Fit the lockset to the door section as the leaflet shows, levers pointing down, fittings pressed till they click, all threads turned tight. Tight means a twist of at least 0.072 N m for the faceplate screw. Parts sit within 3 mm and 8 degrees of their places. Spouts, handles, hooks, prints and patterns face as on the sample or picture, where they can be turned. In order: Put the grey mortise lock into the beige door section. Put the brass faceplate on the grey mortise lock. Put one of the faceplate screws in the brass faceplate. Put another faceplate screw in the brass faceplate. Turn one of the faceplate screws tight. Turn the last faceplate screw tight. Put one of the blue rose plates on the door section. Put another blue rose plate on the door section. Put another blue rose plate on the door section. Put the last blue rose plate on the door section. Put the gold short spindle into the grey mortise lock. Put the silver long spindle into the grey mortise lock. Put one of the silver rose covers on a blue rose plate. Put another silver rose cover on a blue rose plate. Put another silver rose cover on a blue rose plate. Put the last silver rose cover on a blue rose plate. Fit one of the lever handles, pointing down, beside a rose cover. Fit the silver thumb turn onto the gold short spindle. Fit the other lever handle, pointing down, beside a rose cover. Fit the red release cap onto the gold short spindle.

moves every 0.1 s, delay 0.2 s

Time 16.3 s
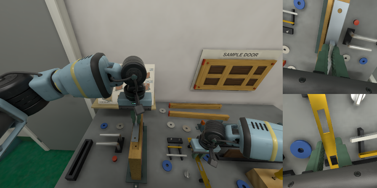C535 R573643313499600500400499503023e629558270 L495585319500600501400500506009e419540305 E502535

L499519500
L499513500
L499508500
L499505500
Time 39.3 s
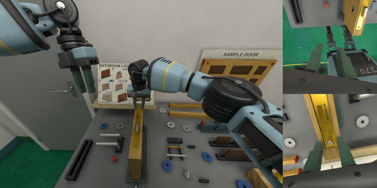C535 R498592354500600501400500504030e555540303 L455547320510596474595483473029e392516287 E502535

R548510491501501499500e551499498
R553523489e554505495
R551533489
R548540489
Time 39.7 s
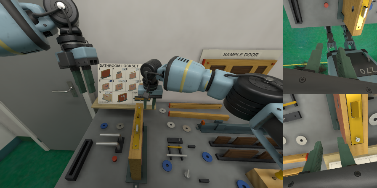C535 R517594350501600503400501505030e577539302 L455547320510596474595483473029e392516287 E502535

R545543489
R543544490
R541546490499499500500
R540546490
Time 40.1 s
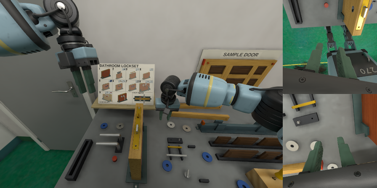C535 R537613345501600502400501505030e595547297 L455548320510596474595483474029e392516287 E502535

R539544490499499501500
R536540491
R529531493499500501500
R520522494
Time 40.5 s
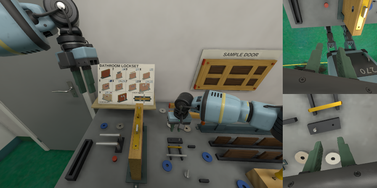C535 R552630342500600501400500504030e605554292 L455547320510596474595483473029e392516287 E502535

R510511497500499500500
Re501498499
R500500500500500500500
hold
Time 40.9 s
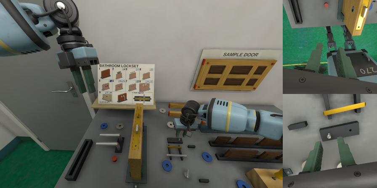C535 R559638340500600500400500503030e610559288 L455547320510596474595483473029e392516287 E502535

R500502500500500500494 L501501501
R500505500 L505504504500496501500
R500510499500501500500 L510509508499491502500
R501513499500502500500 L516513512497486503500
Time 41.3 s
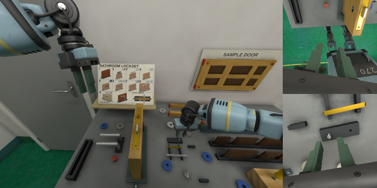C535 R559638340500600500400500503024e610559288 L455548321510596474595483474029e392516287 E502535

R501514499 L520515515496482503500
R500512500 L521516516496481504500
R500509500 L521517517497480505500
R500505500 L520517517497479505500
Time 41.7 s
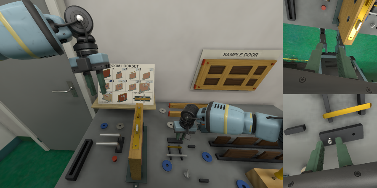C535 R559644339500600500400500505024e609562288 L464555327512595472599488500029e400517292 E502535

R500503500500500500476 L520516516496480504500
L520516516496480504500e522499509
R500501500 L519516516497480505500e522499508
L518513515497480506500e521503508
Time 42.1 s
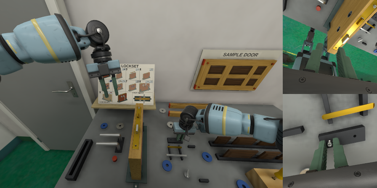C535 R559646339500600500400500505008e609563288 L473562334514595471595496531029e409518296 E502535

L517513514497480505500e521504509
L516514514497480505500
R500498500 L515512513498480506500
R500488500 L514511512498480506500
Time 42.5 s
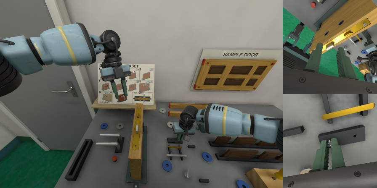C535 R559646339500600500400500505008e609563288 L479567339515595471584504555029e416519299 E502535

R499477499501499500500 L512509510499480507500
R490471495504494502500 L509509509501480507500
R481469489507487504500 L508510508503481508500
R471463483511478504500e511481493 L508511507504481508500
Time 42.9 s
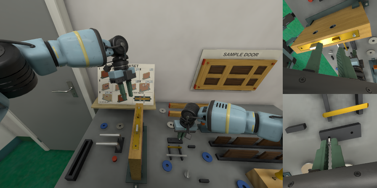C535 R559639339499600502400499503008e610560287 L485572344514595474562512577029e424520301 E502535

R464456480514472504500e510478494 L508512507505481508500
R461452478514469503500e506478496 L509514508505481507500
R462453476513469501500e502480499 L510517509506481507500
R462452476513469499500e495477503 L512515510507482506500
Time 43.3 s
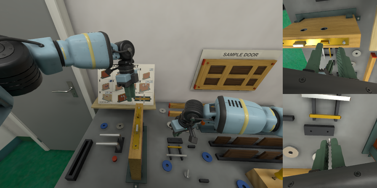C535 R545622332490598518405496468008e615552285 L488577348508598484536512592029e428518301 E502535

R462454476512470497500 L512516509506483506500
R460454476510470494500 L511515509506485504500
R459458474506470492500 L509513508505488503500
R455464473502471490500 L506510506504491502500
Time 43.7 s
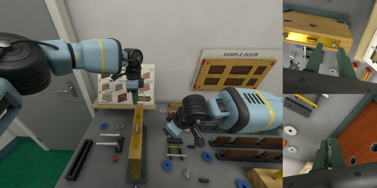C535 R527599320482594530434511426008e611540287 L494585352502600496507504600029e436518302 E502535

R453470473497472488500 L505507504503493501500
R451482474490476486500 L503504502
R452493476485481486500e433488520 L501501501500499500500
R461502481485487489500e443496514
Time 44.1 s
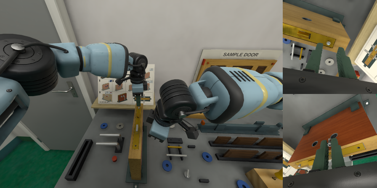C535 R509587310486597522468517407008e597530294 L496588354500600500497500600029e439518302 E502535

R474505487488493492500
R488504493493497496500
hold
R500500500
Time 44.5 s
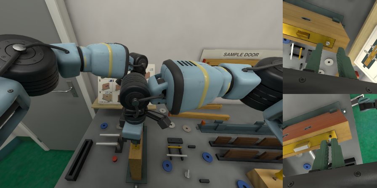C535 R495587302500600500486500401008e573528300 L496588354500600500496500600029e440519302 E502535

hold
R500501501 L499502500500500500490
R501503501 L499509498500501501500
R502506501500501499500 L500517497
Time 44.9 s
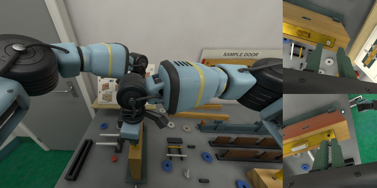C535 R494587302500600500486500401008e571528301 L496588354500600500496500600026e440519302 E502535

R502506501 L501518497500501501500
R501505501 L500515499
R500505500 L500512500
R500506500 L500509500
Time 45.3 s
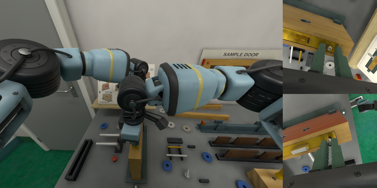C535 R495589302500600500485500401008e571529301 L496595353499600500498500600019e440521303 E502535

R500506500 L500505500
R500506500
R500504500
hold
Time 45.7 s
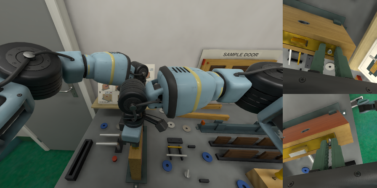C535 R495592303501600500485500401008e571530301 L496596353499600500498500600018e440522303 E502535

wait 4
R500499501
hold
R500500501
hold
hold
R500502501 L500501500501525500482
R500504501 L500499500501550500500
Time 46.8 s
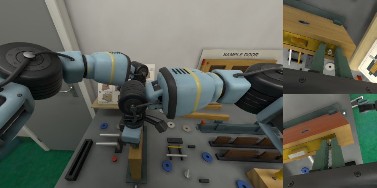C535 R495592303500600500485500401008e571531301 L496596353499600500498500600018e440522303 E502535

R500505500 L499499501500559500500
R500504500500504500500 L499499499500560500500
R500503500500525500500 L498499499501560500500e496505502
R500501501500548500500 L498500499501560501500
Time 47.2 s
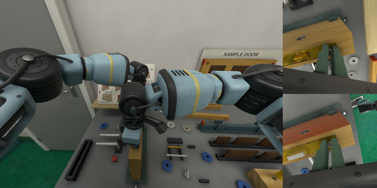C535 R495594302500600499483499401008e571532301 L497596353499600500571500570008e438526304 E502535

R500500501500558500500e499489497 L498500499500560501500
R500500500500560499500 L498500499500560500500
R500500500499560499500 L498500499500560500500
R500500500499561499500e498488497 L498500499500561500500
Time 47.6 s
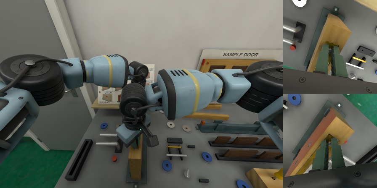C535 R495595303500600500426500433008e571530301 L497597353499600501600501500008e437528305 E502535

R500500500500560499500 L498500499501560500500
R500500500500560499500 L498500499501552500500
R500500500499560499500e497486496 L498500499500511500500
R500500500499560500500 L498499499499466500510e502493499
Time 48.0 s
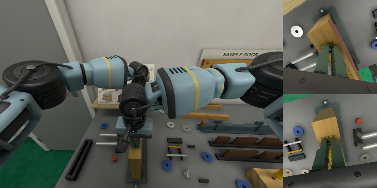C535 R495595303500600500401500517008e570525300 L497596353499600501563501423008e435531306 E502535

R500500500500561499500 L498499499499444500507
R499501500500560499500 L499499500500439500500
R499501500499560500500e494485494 L500501500500439499500
R499501500499560500500 L500500501500440499500
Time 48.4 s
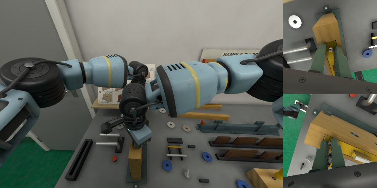C535 R495594303500600500462500593008e568518297 L496596353499600500596501471015e436529305 E502535

R499501501500560499500 L500500501500440500500
R500501501500560499500 L500500501499440500500
R500501501500560500500e492482491 L500499501499440499500
R500501501500560500500 L500500500500440500500
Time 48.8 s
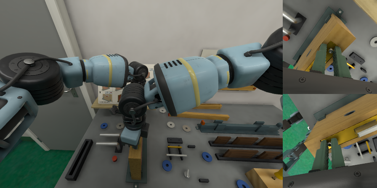C535 R495595303500600500549500587008e565511295 L496596353499600501582500557015e437526305 E502535

R500501501500561500500 L500500500499439500500e507489496
R500501502500560500500 L501499500500448499500
R500501502499559500500 L500500501500490500500
R501501502499552500500e486483487 L500502500500535501485
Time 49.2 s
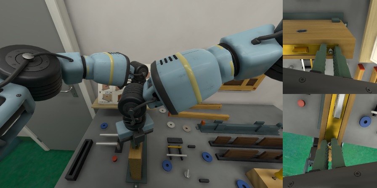C535 R495595303500600500596500526008e562505291 L496596353499600501519499598015e439523304 E502535

R501501502500510499500 L500501501500556501500
R502501501501466499510 L499500499500560500500
R502501501501444500507 L499500499500560500500
R500501500500439500500 L499500499500561501500
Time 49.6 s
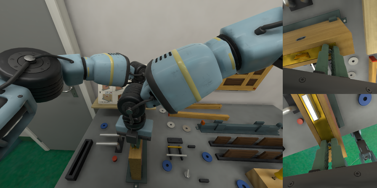C535 R495595303500600500600500497016e559501288 L497596353500600501571500571008e438526304 E502535

R499500500500440500500 L499500499500561501500
R499500500501441501500 L498500498500560501500
R500500499501440501500e509516508 L498500498500560501500e497504501
R500500499500440500500 L498500498500561501500
